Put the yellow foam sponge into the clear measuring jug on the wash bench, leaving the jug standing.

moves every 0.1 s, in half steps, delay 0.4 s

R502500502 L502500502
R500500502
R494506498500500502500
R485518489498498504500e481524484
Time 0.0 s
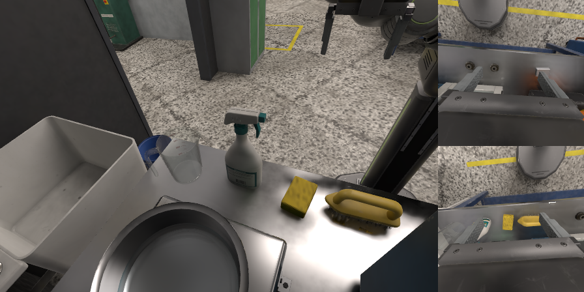C546 R566560370500600500591500459110e537521435 L712560291500600500591500458110e763483339

R476532480495496508500e464550471
R466544471495496510500e461564465
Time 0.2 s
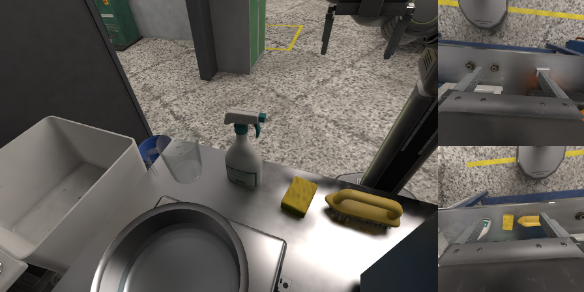C546 R566560370500600500591500459110e537520435 L712561291500600500591500458110e763483339

R463552465493498509500e461574461
R463560457489500509500
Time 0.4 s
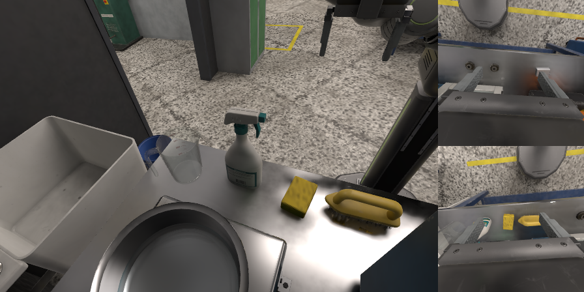C546 R564561369499600500591501459110e537521435 L712561291500600500591500458110e763483339

R468566455487500511500 L504498502
R476566454485502511500
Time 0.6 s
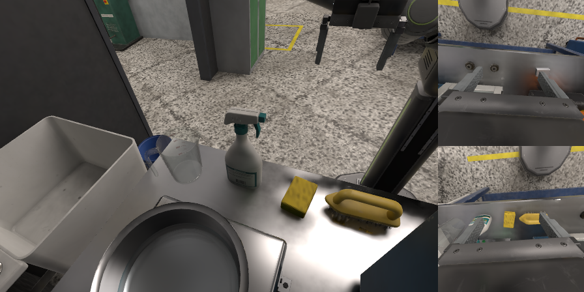C546 R562564367497600498592502460110e533526432 L713561291500600500591500458110e763483339

R482564454485506507500
R486560457486508505500
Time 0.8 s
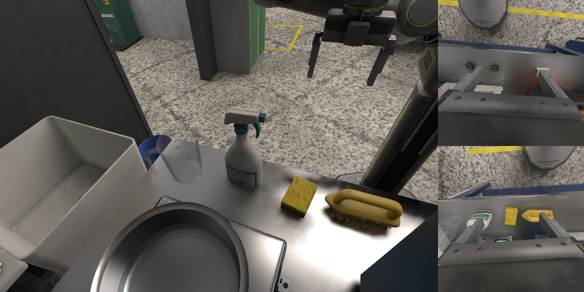C546 R557572362493600495592505461110e529534427 L712561291500600500591500458110e763483338

R493552463486508505500
R498542472488508505500
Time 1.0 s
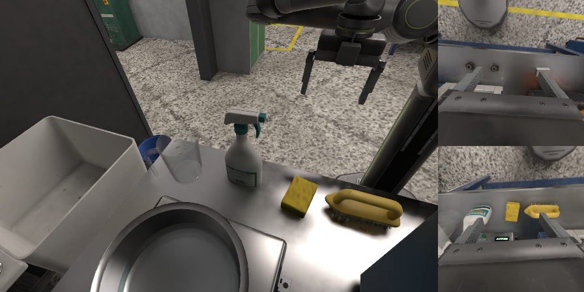C546 R553580356489599490592506460110e525544423 L712560291500600500591499458110e763483339

R502530480490508503500
R501520490492506501500
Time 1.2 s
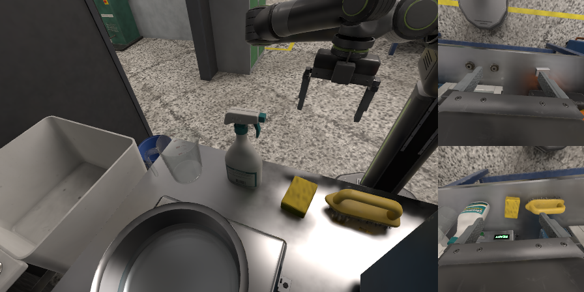C546 R551587351487598485590506457110e523556418 L712560291500600500591500458110e764483339

R500508496
R502500500
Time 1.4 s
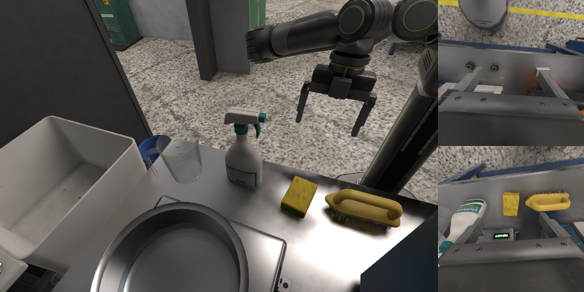C546 R550593347485597481589505454110e523567414 L712560291500600500591499458110e764483339

hold
hold
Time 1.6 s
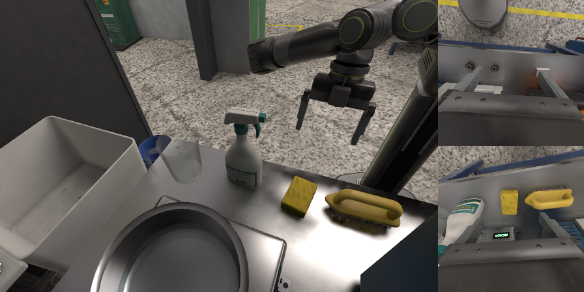C546 R550596345483596478587504452110e524575412 L712560291500600500591499458110e764483339

hold
hold
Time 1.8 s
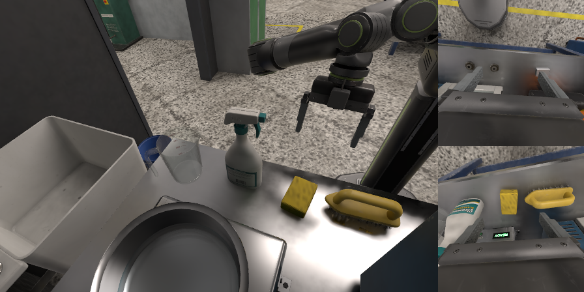C546 R550597344483596477587504451110e525576413 L712560291500600500591500458110e764483339

R502498504
R504496504
